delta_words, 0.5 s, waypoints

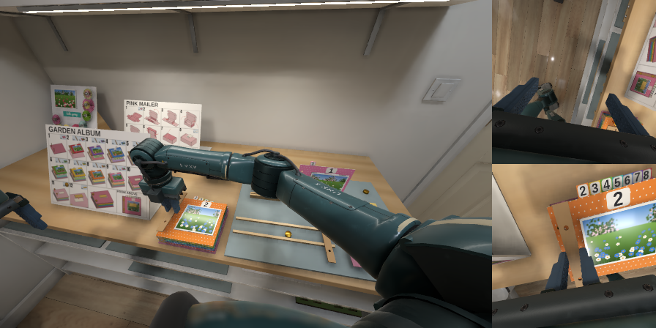R -235 431 332, 1 100 -1, 98 -1 -19, 19. L -422 291 128, -17 98 4, 17 -1 99, 108. Base. Camera 511, 0 61 80, 100 0 0

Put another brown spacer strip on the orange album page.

R left 10 down 2 away 1 tipaway 0 close 19 L right 0 B500500500
